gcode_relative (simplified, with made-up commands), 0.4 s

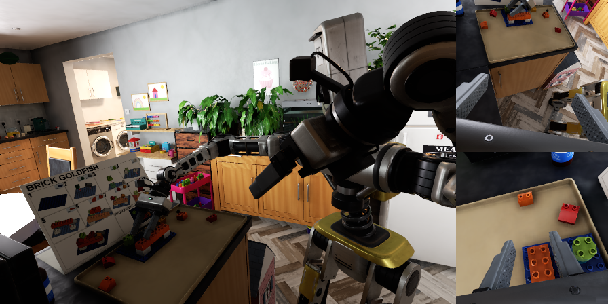R 611 -320 995, 64 40 -66, 53 -85 0, 45. L 457 171 1283, 1 -74 -68, -100 -5 3, 110. Base. Camera 703 417 1413, -49 -84 -25, -85 52 -7

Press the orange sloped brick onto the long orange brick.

T1 G91 G1 X66.4 Y45.8 Z-2.1 A1.3 B-2.4 C-0.3 S45.2
